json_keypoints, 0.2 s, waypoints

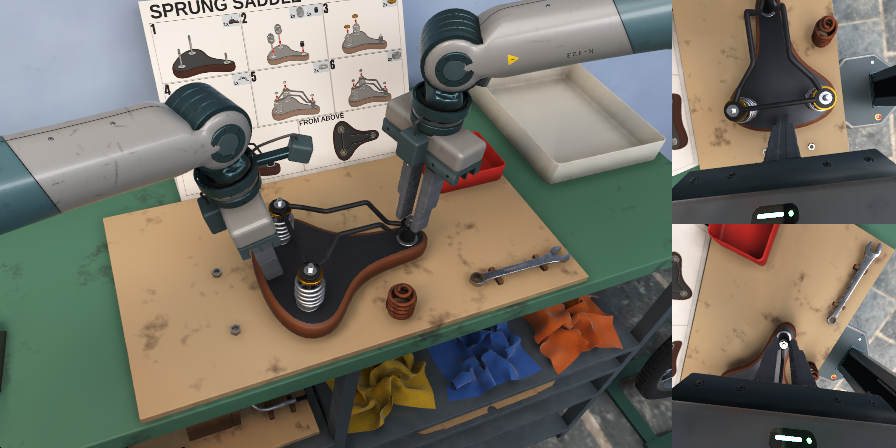R 578 -148 95, 0 0 -100, -96 -28 0, 20. L 579 60 62, 0 -26 -97, -100 0 0, 0. Base. Camera 109 207 676, 61 -31 -73, -38 -92 8
{"right": {"points": [578.2, -147.6, 215.4, 597.6, -142.1, 95.4, 559.3, -153.1, 95.3]}, "left": {"points": [578.5, 90.6, 177.6, 568.6, 59.9, 61.6, 588.6, 60.0, 61.6]}, "base": [0.0, 0.0, 0.000]}

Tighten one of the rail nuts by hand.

{"right": {"points": [579.5, -147.6, 215.5, 594.3, -134.2, 95.5, 564.7, -160.8, 95.5]}, "left": {"points": [578.7, 90.1, 173.7, 568.6, 59.2, 57.8, 588.6, 59.2, 57.7]}, "base": [0.0, 0.1, 0.000]}
